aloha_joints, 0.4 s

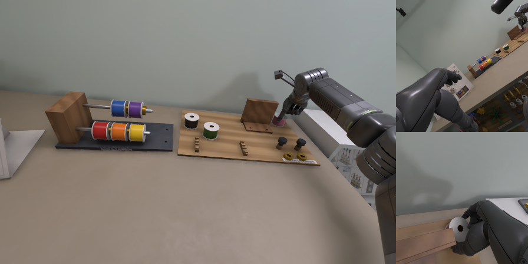R joints 124 58 -102 44 71 -67 53, 655 -658 846, 12 6 -99, 48 -88 0, 34, tips 15 12 125, 15 80 126, 6 44 74, -10 40 66, -21 39 60. L joints 149 108 -37 128 136 -97 22, 200 329 1067, 45 -21 -87, -79 37 -50, 96, tips 15 12 123, 21 -106 124, 4 -106 125, -13 -107 122, -28 -104 102. Torso joints 98. Base. Head -24 20. Camera 239 -39 1173, 71 -38 -59, -39 -91 13
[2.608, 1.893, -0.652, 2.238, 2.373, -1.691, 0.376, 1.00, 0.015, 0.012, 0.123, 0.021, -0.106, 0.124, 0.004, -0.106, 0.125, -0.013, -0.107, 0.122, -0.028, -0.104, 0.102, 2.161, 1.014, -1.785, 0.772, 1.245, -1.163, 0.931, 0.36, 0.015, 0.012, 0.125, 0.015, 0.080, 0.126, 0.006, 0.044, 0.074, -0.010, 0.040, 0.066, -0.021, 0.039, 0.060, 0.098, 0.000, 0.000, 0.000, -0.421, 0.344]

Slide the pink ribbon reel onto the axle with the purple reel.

[2.608, 1.893, -0.653, 2.239, 2.372, -1.690, 0.376, 1.00, 0.015, 0.012, 0.123, 0.021, -0.106, 0.124, 0.004, -0.106, 0.125, -0.013, -0.107, 0.122, -0.028, -0.104, 0.102, 2.154, 1.015, -1.784, 0.773, 1.245, -1.157, 0.933, 0.19, 0.015, 0.023, 0.123, 0.016, 0.070, 0.125, 0.007, 0.044, 0.071, -0.010, 0.040, 0.063, -0.020, 0.039, 0.056, 0.098, 0.000, 0.000, 0.000, -0.421, 0.344]
